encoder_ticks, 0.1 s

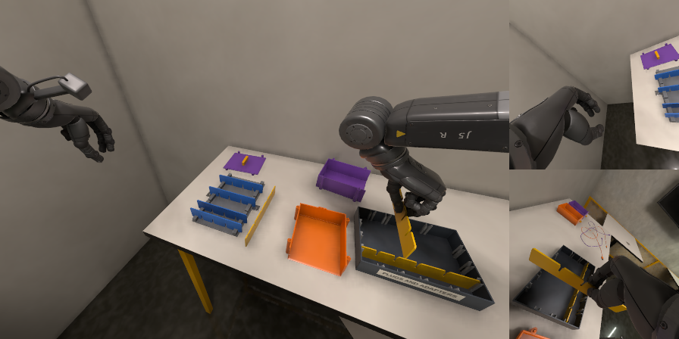R joints 133 29 -125 97 -75 115 -21, 455 -271 180, -3 -12 -99, -29 -95 13, 0, tips 15 41 123, 23 52 126, 7 52 125, -10 40 61, -21 38 55. L joints 92 72 -47 110 -111 97 -137, 477 402 272, 10 2 -99, -96 -26 -10, 23, tips 15 -28 124, 24 -65 125, 6 -65 125, -10 -40 66, -22 -39 60. Torso joints 216. Base. Camera 143 11 496, 80 10 -60, 11 -99 -1
3566,2382,627,3152,1196,3358,1806,0,15,41,123,23,52,126,7,52,125,-10,40,61,-21,38,55,3095,2869,1511,3300,781,3156,491,23,15,-28,124,24,-65,125,6,-65,125,-10,-40,66,-22,-39,60,216,0,0,2048

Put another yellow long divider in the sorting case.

3555,2357,563,3055,1302,3358,1906,0,21,76,103,18,31,115,4,34,114,-10,40,61,-20,38,55,3091,2870,1510,3301,780,3153,492,23,15,-27,124,23,-66,125,6,-65,125,-10,-40,66,-21,-39,60,217,0,0,2048
